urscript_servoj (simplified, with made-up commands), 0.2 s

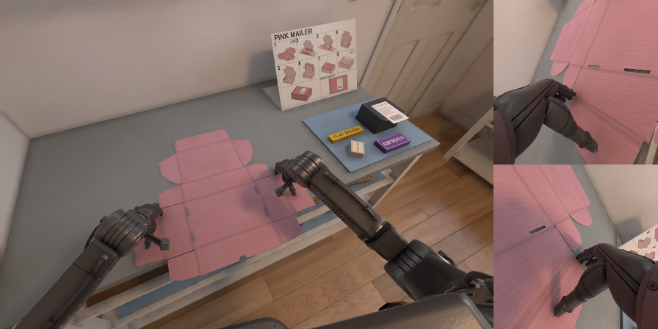R joints 17 31 -29 102 16 -70 13, 521 -224 13, 0 -22 -98, 96 26 -6, 81, tips 13 -11 103, 18 89 104, 4 88 105, -11 90 102, -24 88 86. L joints 8 36 -35 120 9 -77 26, 437 186 23, 0 21 -98, -96 26 6, 81, tips 13 11 103, 17 -87 105, 4 -88 106, -11 -90 102, -24 -88 86. Torso joints 756. Base. Head -11 50. Camera 127 -15 622, 62 -13 -77, -20 -98 0
right: servoj([0.2892, 0.5492, -0.5003, 1.7748, 0.2846, -1.2246, 0.2352])
right: rq_move(0)
right: set_thumb([0.013, -0.011, 0.103])
right: set_index([0.018, 0.089, 0.104])
right: set_middle([0.004, 0.088, 0.105])
right: set_ring([-0.011, 0.090, 0.102])
right: set_little([-0.024, 0.088, 0.086])
left: servoj([0.1393, 0.6326, -0.6039, 2.0974, 0.1614, -1.3516, 0.4523])
left: rq_move(0)
left: set_thumb([0.013, 0.011, 0.103])
left: set_index([0.017, -0.087, 0.105])
left: set_middle([0.004, -0.088, 0.106])
left: set_ring([-0.011, -0.090, 0.102])
left: set_little([-0.024, -0.088, 0.086])
set_torso([0.756])
set_base([0.000, 0.000, 0.0000])
set_head([-0.2000, 0.8797])

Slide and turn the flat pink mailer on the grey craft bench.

right: servoj([0.2923, 0.5481, -0.5026, 1.7656, 0.2915, -1.2328, 0.2315])
right: set_thumb([0.013, -0.010, 0.103])
right: set_middle([0.004, 0.082, 0.107])
left: servoj([0.2019, 0.6419, -0.5744, 2.0252, 0.2401, -1.3312, 0.4001])
left: set_thumb([0.013, 0.010, 0.103])
left: set_index([0.017, -0.089, 0.105])
left: set_middle([0.003, -0.090, 0.106])
set_base([0.000, 0.000, -0.0001])
